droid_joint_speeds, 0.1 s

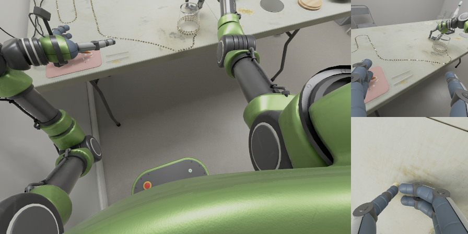R joints 18 62 42 48 -61 126, 875 -361 12, 35 19 -92, -80 -44 -40, 4, tips 0 -29 149, 12 -8 133, -12 -8 133. L joints 9 29 132 80 -107 87, 567 104 190, 74 -51 -43, -57 -82 0, 126, tips 0 75 145, 12 -74 147, -12 -74 147. Torso joints 282. Camera 91 -19 525, 39 -13 -91, -31 -95 0

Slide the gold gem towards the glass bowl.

[0.19, -0.23, 0.46, 0.02, -0.29, 0.07, 1.00, 0.000, 0.038, -0.038, 0.000, 0.000, 0.000, 0.000, 0.000, 0.000, 0.00, 0.00, 0.00, 0.00, 0.00, 0.00, 0.00, 0.000, 0.000, 0.000, 0.000, 0.000, 0.000, 0.000, 0.000, 0.000, 0.000]
